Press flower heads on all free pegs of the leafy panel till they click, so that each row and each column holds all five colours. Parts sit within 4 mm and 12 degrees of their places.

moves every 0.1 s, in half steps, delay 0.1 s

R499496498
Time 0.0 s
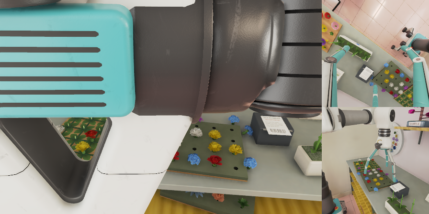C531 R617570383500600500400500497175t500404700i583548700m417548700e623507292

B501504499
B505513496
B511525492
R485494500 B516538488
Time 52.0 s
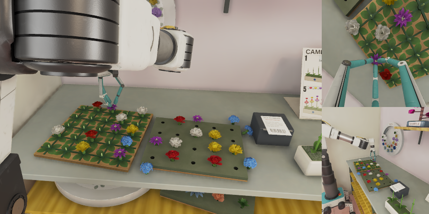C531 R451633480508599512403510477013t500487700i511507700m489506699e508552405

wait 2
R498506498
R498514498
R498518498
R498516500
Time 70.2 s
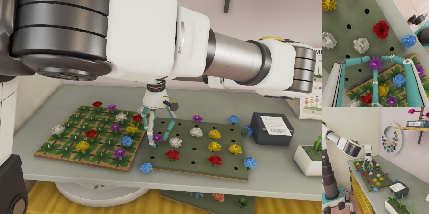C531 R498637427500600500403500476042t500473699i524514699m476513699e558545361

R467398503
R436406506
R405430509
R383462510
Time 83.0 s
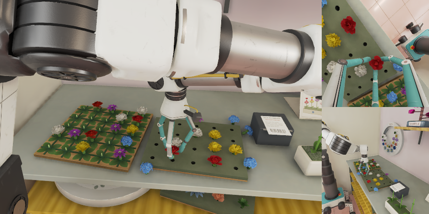C531 R512634408500600501403500476034t500477699i520512699m480511699e568535341

R443406503
R416426505
R394454507
R383476510
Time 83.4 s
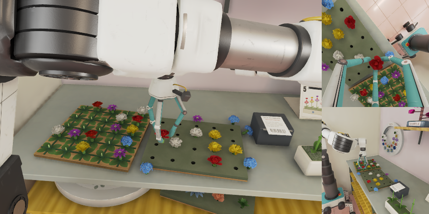C531 R502619409500600501403500476034t500477699i520512699m480511699e567533345

R377490509e456536594
R375496508e448540595
R375498508e440540594
R377500507e435540591
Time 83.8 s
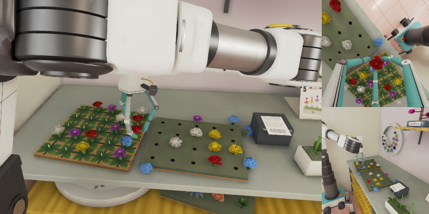C531 R480618411500600500403501476034t500477699i520512699m480511699e559540362

R383498508e434536583
R395498508
R416498505
R437498502
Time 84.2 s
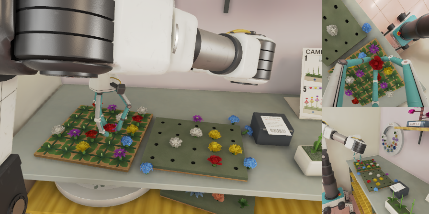C531 R460618413501600500403501476034t500477699i520512699m480511699e546547379

R460498500
R476498500
hold
hold
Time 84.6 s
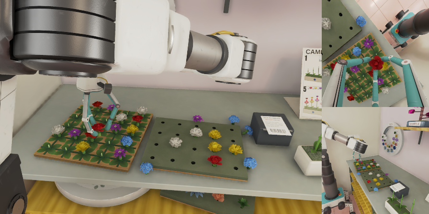C531 R453618413500600500403500476034t500477699i520512699m480511699e540550385

hold
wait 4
R498516498
R498536498
R499560496
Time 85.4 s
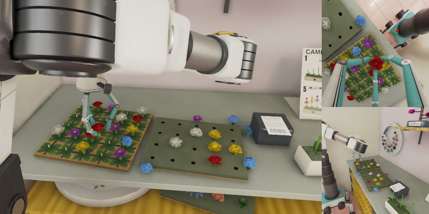C531 R453618413500600500403500476034t500477699i520512699m480511699e540550385

R496574497
R496574497
R498562498
R498544498
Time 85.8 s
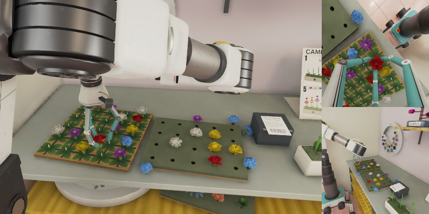C531 R453632413500600500403500476034t500477699i520512699m480511699e538557382

R498526498
R496514497
hold
hold
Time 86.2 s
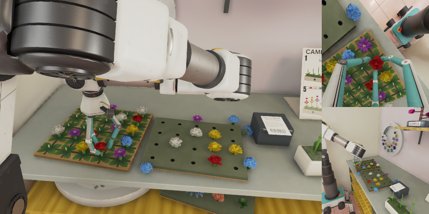C531 R453637413500600500403500476034t500477699i520512699m480511699e538559381

hold
hold
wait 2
R498500500t500494500i505503500m495503500
R498502500t500489500i510505500m490506500
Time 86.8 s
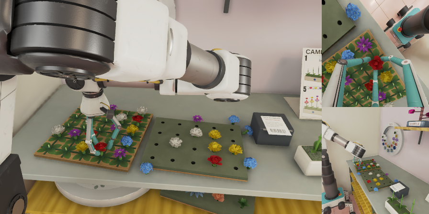C531 R453637413500600500403500476034t500477699i520512699m480511699e538559381

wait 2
Ri501501500
R498496498
hold
R498494498
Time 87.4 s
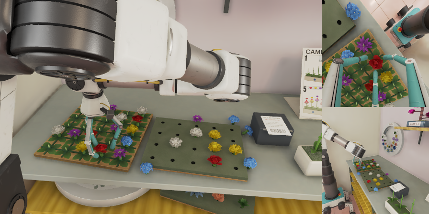C531 R453638413500600500403500476056t500466699i530517700m470517699e538559381

hold
R498492500
R498488500
R498482500
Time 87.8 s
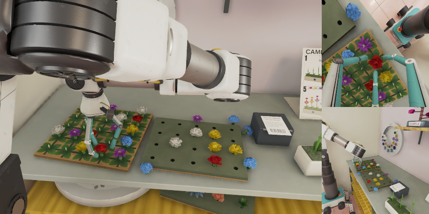C531 R453637413500600500403500476056t500466699i530517700m470517699e538558381

R498476498
R498474498t500503500i497499500m502499500
R497478495t500508500i493496500m507496500
R495486495t500512500i490494500m510494500
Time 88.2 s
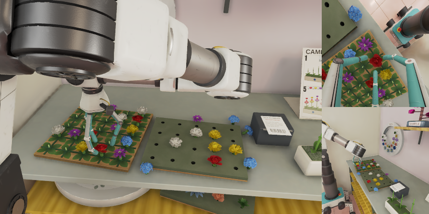C531 R453634413500600500403500476055t500467699i529517700m470517699e538557381

R497492495t500512500i490494500m510494500
R496494497t500512500i490494500m510494500
Rt500501500i495497500m506497500
Rt500509497i489493496m511494496
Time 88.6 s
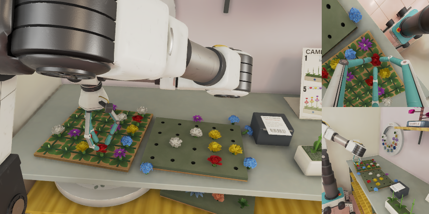C531 R453632412500600500403500476023t500484699i515509700m484509699e538557382

Rt500503500i498499500m501499500
R498502498i498499501m502499501
R498504498t500501500i498499500m502499500
R498508498t500515494i480488491m520489491
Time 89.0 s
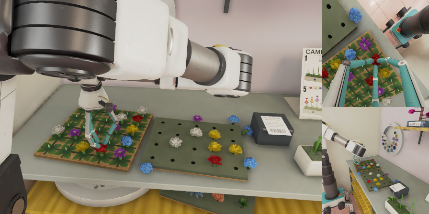C531 R453632412500600500403500476014t500487699i511507699m488507699e538557382

R498508500t500502499i497498499m503499499
R498510500t500507498i491495497m509495497
R498514500t500499501i500500501m500501501
R500516498t500495502i506504503m494504503
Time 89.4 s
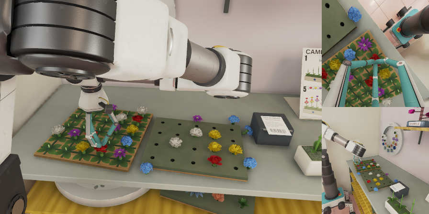C531 R453633412500600500403500476000t500492697i505502696m495503696e538557381

Rt500494503i507505504
Rt500495503i508506505m493504504
R500514498t500499500i505504503m494503503
Rt500506498i496499500m499499502
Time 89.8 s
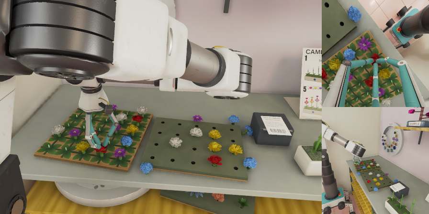C531 R453633412500600501403500476006t500487700i510505698m496503696e538557381

Ri493497498m500499501
R500512498m499499502
R500504498t500499499i498500499m494502502
R500492498t500489500i507505500m484508503
R500474498t500482501i514508501m478511504
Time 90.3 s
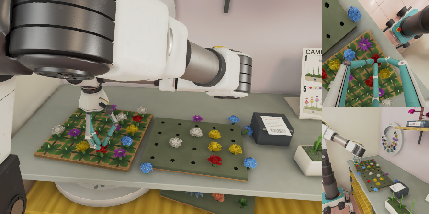C531 R453633412500600500403500476007t500489698i511506698m496504696e538557381

R498456498t500484501i514508501m479511503
R496456497m491505501
R496468497
R498484498
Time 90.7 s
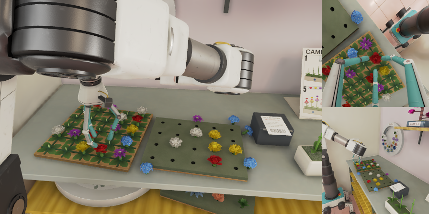C531 R453627412500600500403500476047t500470699i526515699m474515699e539555382

R498492498
R498496498
hold
hold
Re506492499
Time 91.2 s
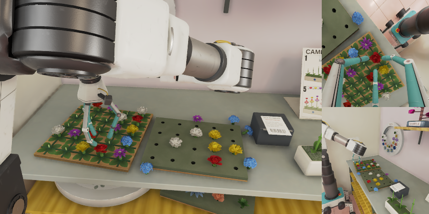C531 R453626412500600500403500476047t500470699i526515699m474515699e539554383

R498500498e505488497
Re503482492
R498500500e502480488
Re500476488
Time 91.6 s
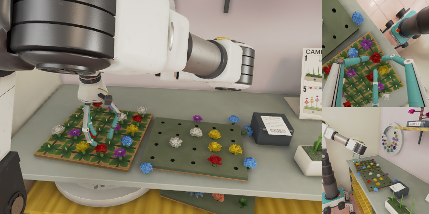C531 R453626412500600500403500476047t500470699i526515699m474515700e539553383

Re500474488
Re500474488
R498498498e500476488
Re502482490
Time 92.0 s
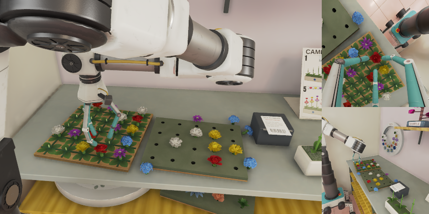C531 R453626413500600500403500476047t500470699i526515699m474515700e538548381

R498496498
hold
hold
R509498493
R522498489500502502500
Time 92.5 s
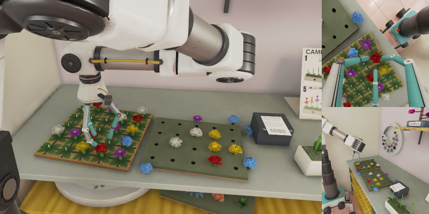C531 R453626412500600500403500476047t500470699i526515699m474515700e538546380

R544498481
R563498474
R578498466500502500500
R591498460
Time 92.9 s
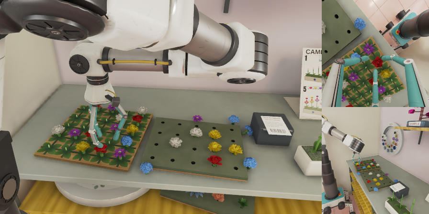C531 R460626410499600500403499477047t500470699i526515699m474515700e544544375

R596498459500504498500
R598500459
R591508460
R581514464500502500500
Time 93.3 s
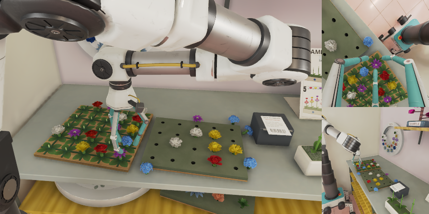C531 R479626402500600500402500479047t500470699i526515699m474515700e559536356

R561520473
R539522482498504500500
R520518491
R507512495
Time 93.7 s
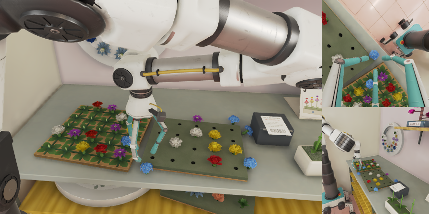C531 R490630398499600500402499480047t500470699i526515699m474515700e563533349

R501506496
hold
hold
hold
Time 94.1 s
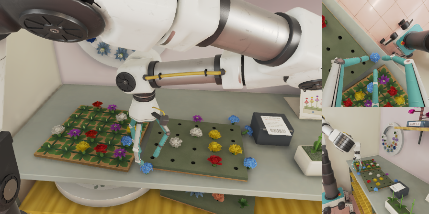C531 R491632397500600499402499481047t500470699i526515699m474515700e563533348

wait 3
R500512500
R502528500e498502498
R502544500e496508499
R502548500e494512499
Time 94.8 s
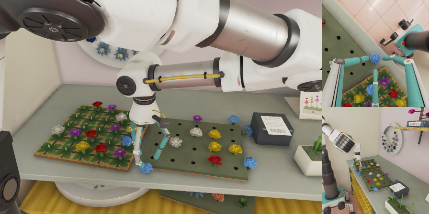C531 R491635397500600499402499481047t500470699i526515699m474515700e562534348

R500542498e496514497
R498532498e498510498
R498518498
hold
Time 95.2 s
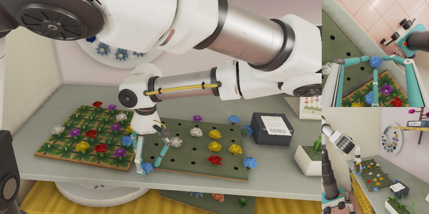C531 R491642397500600499402499481047t500470699i526515699m474515700e561537349

hold
Rt500503500i498499500m502499500
Rt500502500m503499500
Ri498499500
Rt500501500
Rt500502500i498499500m502499500
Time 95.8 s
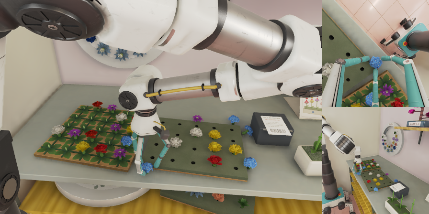C531 R491643397500600499402499481043t500472699i524514699m477514699e561537349

Ri499499500m501499500
Rt500502500i498499500m502498500
hold
Ri497499499m503498499
hold
Rt500502499
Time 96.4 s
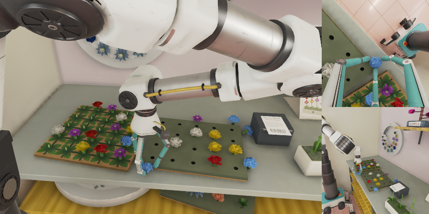C531 R491643397500600499402499481039t500474700i523513699m478513699e561537349

Ri498499500m502499500
hold
hold
R496486499t500501500
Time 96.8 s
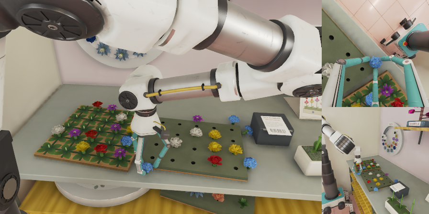C531 R491643397500600499402499481039t500474699i522513699m478513700e561537349

R496472499i498498499
R498446500
R498426502i499498500
R488402512i499499500
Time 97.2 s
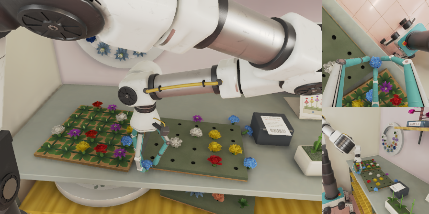C531 R491639398500600500402499481039t500474699i522513699m478513700e562535349

R477392531
R458406560
R442434584
R429464600
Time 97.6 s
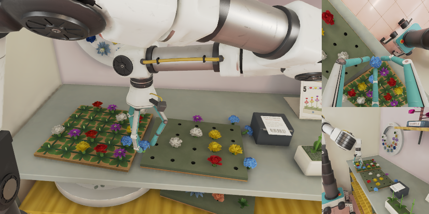C531 R488622403499600500402499481039t500474699i523512699m478513700e562531353

R426484610e439518604
R423494611e431516602
R423496611
R424498609
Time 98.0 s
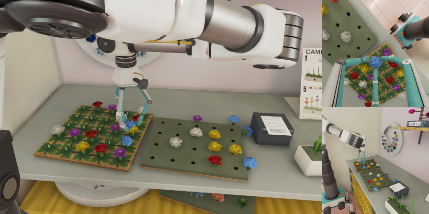C531 R475617422500600499402499481039t500474699i523512699m478513700e551534372

R426496610
R426498610
R426496610i498499499
R429498602
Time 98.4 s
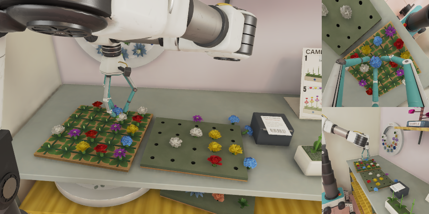C531 R461617445500600499402499481039t500474699i523512699m478513700e531537392

R436496593m502499499
R449496575
R461498554
R475498532
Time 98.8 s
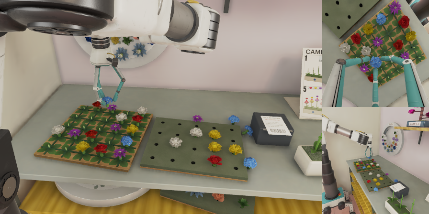C531 R450617461500600499402499481038t500474699i522512699m479512699e517537401

R485498518m501499500
R493496507
hold
R498498500502500500500
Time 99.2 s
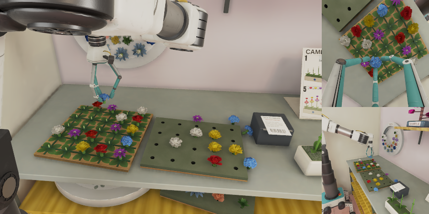C531 R448617465500600499402499481038t500474699i522512699m478512699e514537402

R498498498i499499500
hold
hold
hold
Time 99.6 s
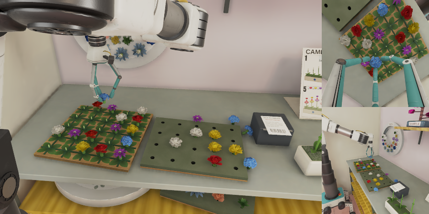C531 R448617465499600500402499481038t500474699i523512699m478512699e515537402

R498516498
R498536498
R498560498e488522496
R498572498e486526496
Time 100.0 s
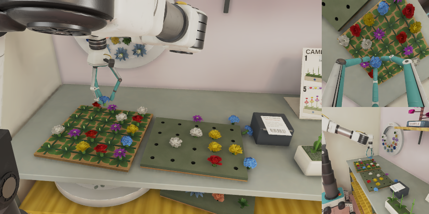C531 R448621465499600500402499481038t500474699i523512699m478512699e514538402

R498572498
R498562498
R498542498
R498528498
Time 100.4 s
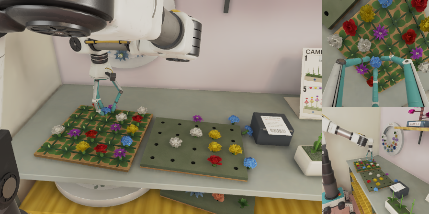C531 R448634465499600500402499481038t500474699i523512699m478512699e512543401

hold
R498504498
hold
hold
hold
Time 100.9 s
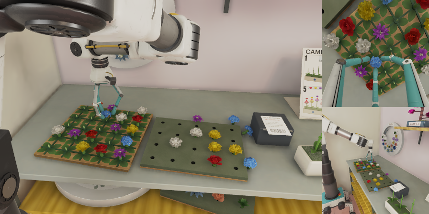C531 R448637465499600500402499481038t500474699i523512699m478512699e511545400

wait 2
R498502500t500501500i499500500
R498506500t500501500i500500501m500500501
R498506498t500499500i501500500m499501500
Rt500498500i502501500m498501500
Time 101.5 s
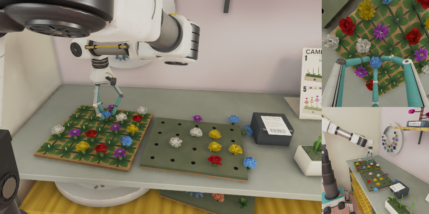C531 R448637465499600500402499481039t500474699i523513699m478513700e511545400

R498500498t500497500
Rm497501500
Ri501501500m498501500
R496496497
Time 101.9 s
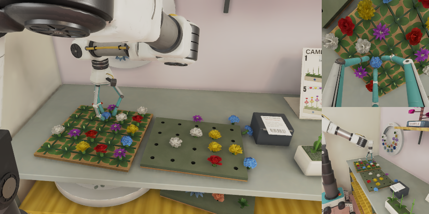C531 R448638465499600500402499481044t500471699i525514699m475514700e511545400

R496486497
R496476497t500502500i497499500m503499500
R498468500t500508500i492496500m508496500
R496470497t500511500i490494500m511494500
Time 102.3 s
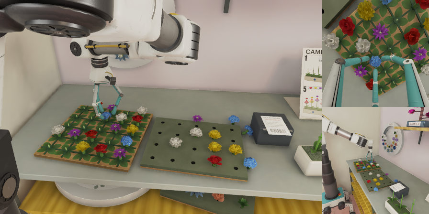C531 R447636464499600500402499481042t500472699i524514699m476514700e511545400

R496476497t500511500i490494500m511494500
Rt500503499i496498498m505497498
Rt500514495i482490493m518489492
R498500500t500504500i497499500m502499500
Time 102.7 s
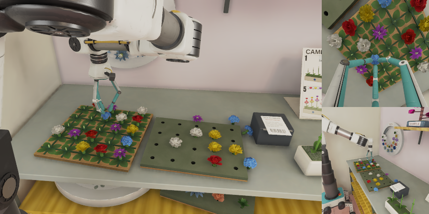C531 R447632464499600500402499481017t500483699i513507698m488507698e512543401

R498504500t500500502
R498506498t500497502i501501502m499501502
R498508498t500513495i483490493m517490493
R498510498t500500501i502501501m498501501
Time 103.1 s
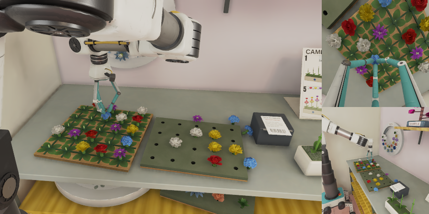C531 R447633464499600500402499481008t500488699i508505698m492504698e512543401

R498512500t500496502
R500514500t500495502i507504503
R500512498m494503503
Ri502501501m492503503
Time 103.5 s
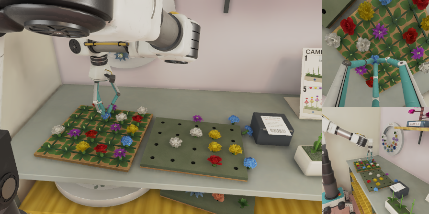C531 R447634465499600500402499481009t500488699i512507700m495504697e511544401

Rm490504504
Rm489504505
Rm488504505
R501508496t500497500i503502500m483507506
R501496496t500491500i508505500m476511506
R507480493t500486500i511506499m469514505
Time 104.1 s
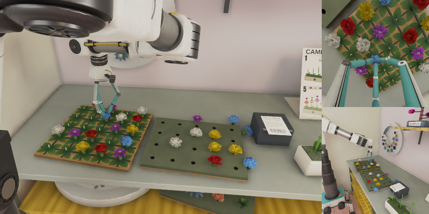C531 R447634465499600500402499481011t500487699i513507700m494505697e511544400

R525464484500498498500t500484500i513507499m470515502
R547450471500496498500t500487500i510506500m493505498
R573458451500494500500i506504500m505499498
R595472440500492500500e599476449
